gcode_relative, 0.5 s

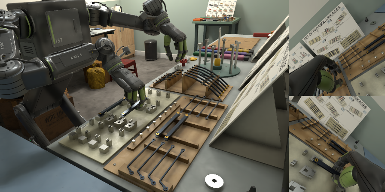R 504 -71 60, 1 1 -100, 100 0 1, 7, tips 15 35 124, 23 56 125, 6 57 125, -10 43 56, -22 41 51. L 541 160 174, 0 0 -100, -100 -1 0, 14, tips 15 -32 124, 24 -61 125, 6 -61 125, -10 -40 66, -21 -39 59. Base. Camera 934 -618 420, -52 74 -43, 83 56 -6

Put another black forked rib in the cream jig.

T1 G91 G1 X-65.0 Y0.8 Z-15.9 A0.0 B0.0 C0.0 S0.0
T2 G91 G1 X0.0 Y0.0 Z0.0 A0.0 B0.0 C0.0 S14.0
